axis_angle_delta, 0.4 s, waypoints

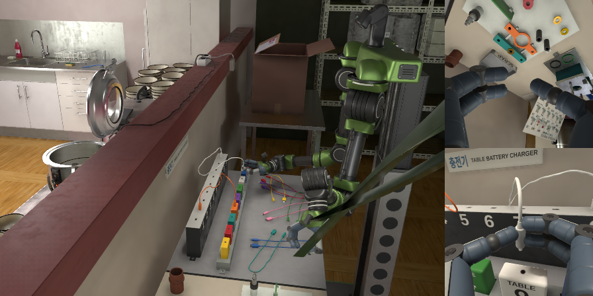R 575 -189 166, 97 25 7, 25 -97 4, 4, tips 0 -9 127, 12 11 130, -12 12 130. L 293 657 293, 36 20 -91, -65 75 -9, 25, tips 0 22 129, 12 -20 131, -12 -20 131. Base. Camera 360 1747 1097, 15 -91 -39, -99 -17 1

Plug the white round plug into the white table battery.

right position: -0.1 0.1 -1.9; rotation: -0.69 -0.69 0.23 2.1; gripper: 0.0; thumb: 0.0 1.1 -0.7; index: 0.0 -1.0 -0.5; middle: 0.0 -1.0 -0.5
left position: 0.0 0.0 0.0; gripper: 2.5; thumb: 0.0 0.0 0.1; index: 0.0 0.0 0.0; middle: 0.0 0.0 0.0
